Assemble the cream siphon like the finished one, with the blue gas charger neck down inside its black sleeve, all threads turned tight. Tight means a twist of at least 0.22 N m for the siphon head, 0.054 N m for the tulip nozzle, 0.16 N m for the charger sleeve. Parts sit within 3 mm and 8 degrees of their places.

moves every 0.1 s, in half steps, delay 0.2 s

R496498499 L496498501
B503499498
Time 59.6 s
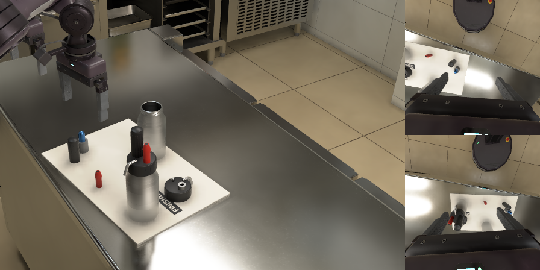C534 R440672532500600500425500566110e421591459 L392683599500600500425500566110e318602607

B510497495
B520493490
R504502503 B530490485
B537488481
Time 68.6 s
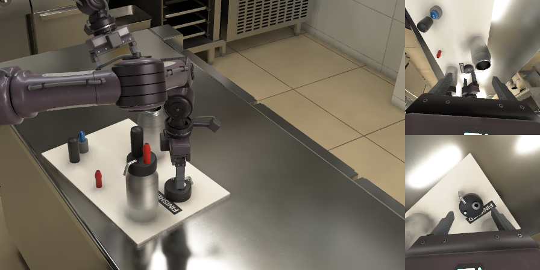C534 R491734555500600500515500401086e473631490 L456691599543583465586474545092e352608635

R498498500 L523502491530572436500e493540521
R498498500 L521500493532568433500e493546523
L518500496538564433500e491546521
L518496496542562430500e496542517
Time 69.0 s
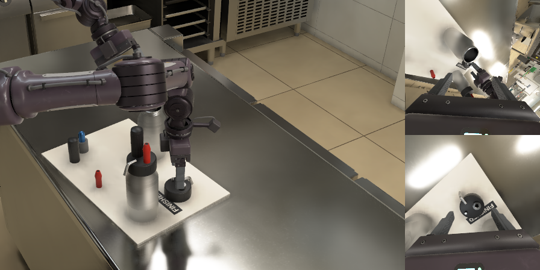C534 R491734555500600500515500401086e473631490 L461692597557568454571431487092e350615639

L515496494543556428500e494548517
L514494496545552426500e496546515
L512492498547548424500e496548513
L510488501548542421500e503540508
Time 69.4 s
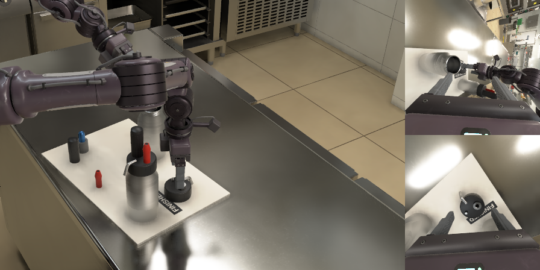C534 R490734555500600500515500401086e473631490 L465692596568550446513420442092e348624643

L506490501550538421500e501546508
L504488503552532421500e501550508
L502490504554526419500e499554506
L501492506551520423500e506548503
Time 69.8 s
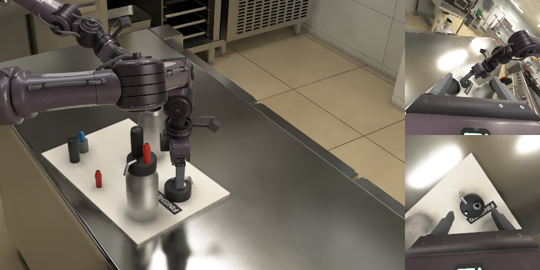C534 R490734555500600500515500401086e473631490 L468689597576526440449465421092e347633645

L495510509534512449500e508538499
L493532509513504478500
L493550509503502494500
L491556511
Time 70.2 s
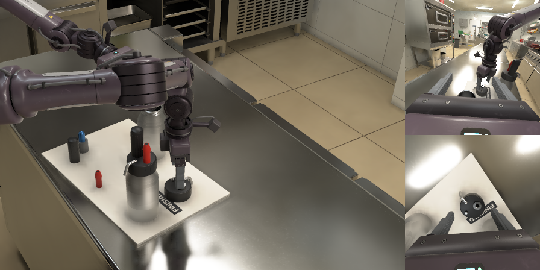C534 R490734555500600500515500401086e473631490 L468692598578514439438500421092e347641645

L493550509
L495534505
L496516501
hold
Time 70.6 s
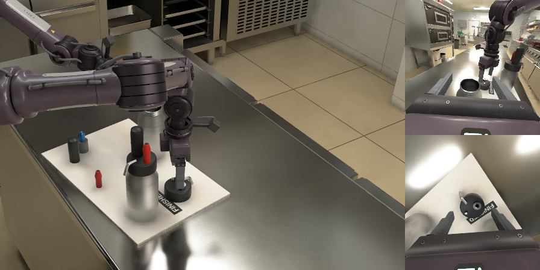C534 R490734555500600500515500401086e473631490 L467703600577514438438500422092e349648644

hold
L498498498
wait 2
L496498499
R500498498
L496496499
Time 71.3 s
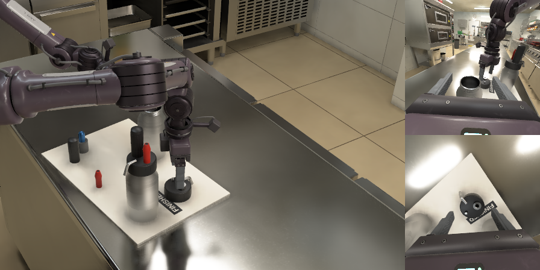C534 R490734555500600500515500401086e473631490 L467704600577514438438500422092e349648644

R498498498
hold
hold
L504510498
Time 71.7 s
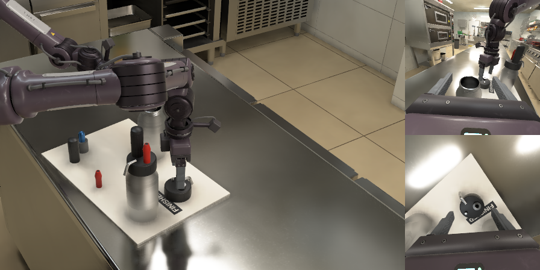C534 R491734555500600500515500401086e473631490 L467703600577514438438500422092e349648644

R498500500 L509524493
R498508500 L515538488
R498516498 L519548488
R498526498 L518552486
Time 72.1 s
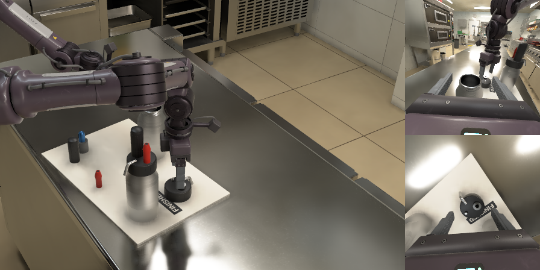C534 R491735555500600500515500401086e473631490 L469708599577514438438500422092e352652643

R498534500 L512550486
R498538500 L505546491
R498534500 L501540496
R496526499 L500530498
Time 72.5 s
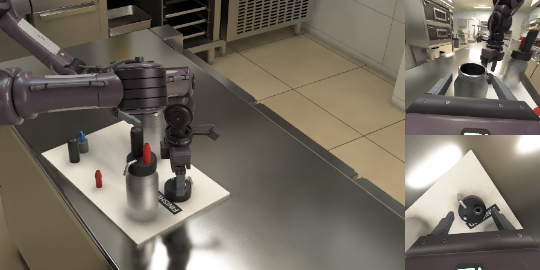C534 R491742555500600500515500401086e474635492 L472720596577514438438500422092e357661638

R496516501 L498520498
R498506498 L498508498
R498500498
hold
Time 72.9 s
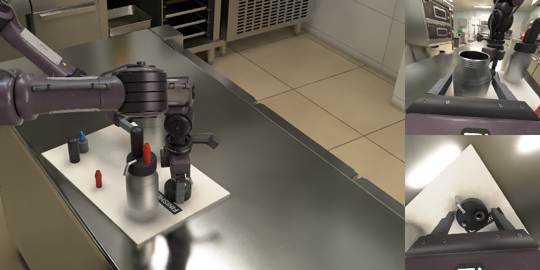C534 R491746555500600500515500401086e474637493 L473725596577514438438500422092e358665636

R496498501500500500460 L496498501500500500460
R498498500500500500460 L496498501500500500460
R498498500500500500460 L498498500500500500460
hold
hold
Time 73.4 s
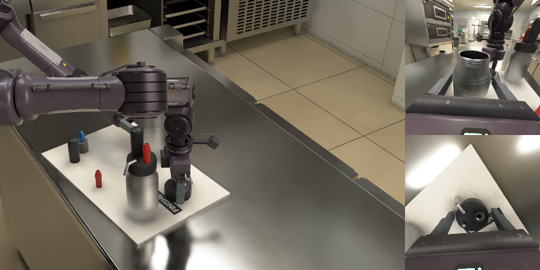C534 R491747555500600500515500401086e474637493 L473725596577514438438500422092e358665636

R498498498500500498460 L496498499500500500460
R498498498500498498490 L496498499500500500490
R498498498500500500490 L496498499500500500490
R498498498500500500490 L496500499500500500490
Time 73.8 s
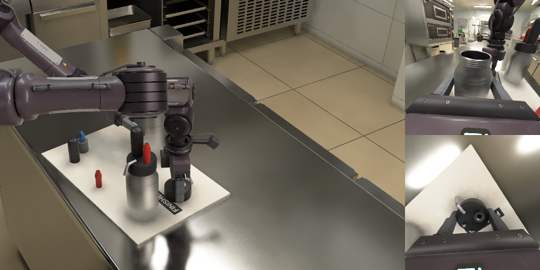C534 R491747555500600500515500401069e474637493 L473725596578514438438500422077e358665636

hold
hold
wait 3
R496482501500494500500
R496464501500482500500
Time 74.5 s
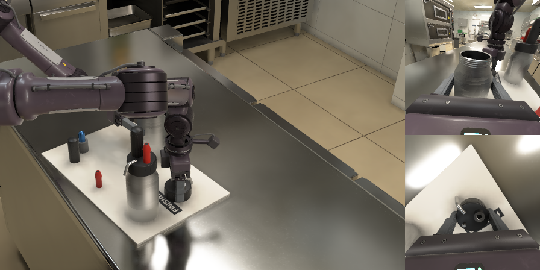C534 R491747555500600500515500401069e474637493 L473725596578514439438500422077e358665636

R495448507500454500500
R493442511498424500500
R490440519500410500500e494468519
R487442526500408500500e494472519
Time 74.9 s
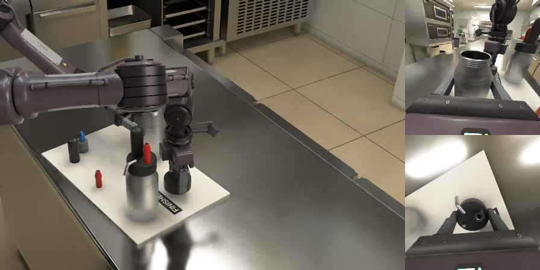C534 R490735557500600500555500417069e473631493 L473725596578514439438500422077e358665636

R486444530500408500500e491466527
R486446534500406500500e490468534
R486448536500406498500e492480531
R485448538500406500500e488476536
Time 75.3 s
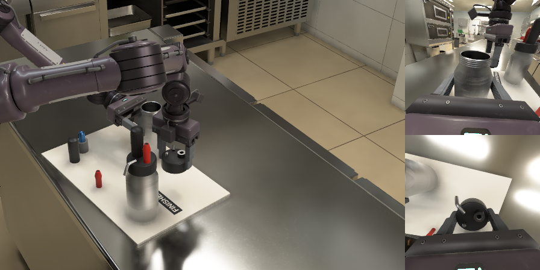C534 R488725563500600500593500464069e472624497 L473725596578514439438500422077e358665636

R483450540500406500500
R483452540500406500500
R481454541500406500500
R483456542500406500500
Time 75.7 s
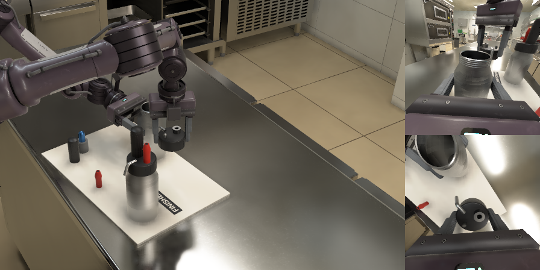C534 R485715572500600500594500535069e468617504 L473725596578514439438500422077e358665636

R481458545500406500500e479482545
R481460545500408500500
R483466540500418500500
R484472536500430500500
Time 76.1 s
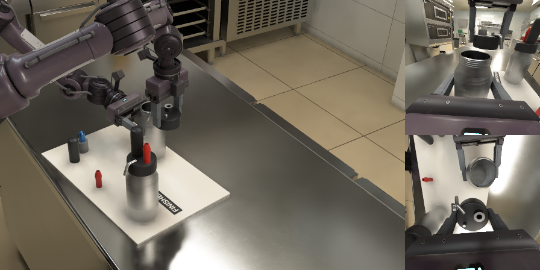C534 R481706582500600500548500588069e464611512 L473725596578514439438500422077e358665636

R489484524500452500500
R493496511500474500500
R496500502502490500500
hold
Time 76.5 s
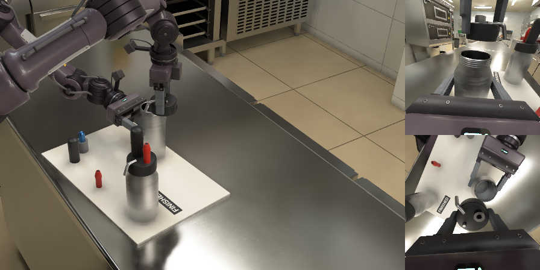C534 R479702588500600500512500599069e460608518 L473725596578514439438500422077e358665636

hold
R498496498500500500500
hold
hold
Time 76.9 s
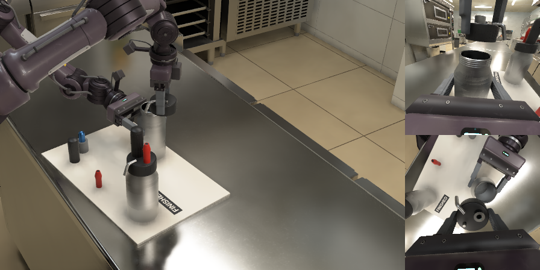C534 R479702588500600500511500599069e460608517 L473725596578514439438500422077e358665636

R493500505
R484502516
R473504528
R466506535
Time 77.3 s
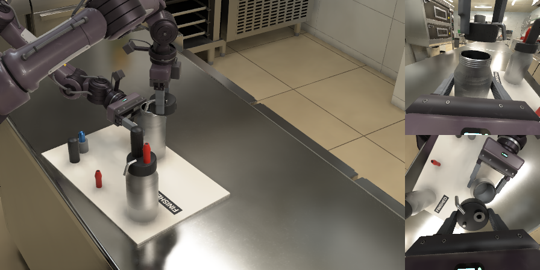C534 R477703591500600500511500599069e459608519 L473725596578514439438500422077e358665636

R468506534
R472506530
R482510516
R491516505
